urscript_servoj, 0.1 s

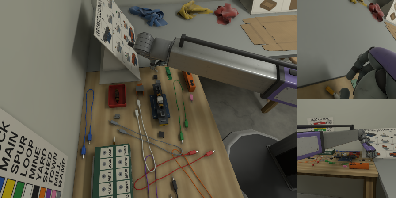R joints 28 92 309 -36 -104 106, 671 -459 25, 0 0 -100, -76 -66 0, 4, tips 18 31 104, 18 64 105, 7 36 86, -8 31 77, -18 32 68. Torso joints 495. Base. Camera 804 128 625, -8 -55 -83, -99 14 0
servoj([0.4949, 1.6100, 0.309, -0.6198, -1.8167, 1.8413])
rq_move(244)
set_thumb([0.018, 0.031, 0.104])
set_index([0.018, 0.064, 0.105])
set_middle([0.007, 0.036, 0.086])
set_ring([-0.008, 0.031, 0.077])
set_little([-0.018, 0.032, 0.068])
set_torso([0.495])
set_base([0.000, 0.000, 0.0000])

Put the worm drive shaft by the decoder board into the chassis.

servoj([0.4918, 1.6116, 0.273, -0.6476, -1.6287, 1.5797])
rq_move(245)
set_middle([0.007, 0.036, 0.087])
set_ring([-0.008, 0.032, 0.078])
set_little([-0.018, 0.033, 0.070])
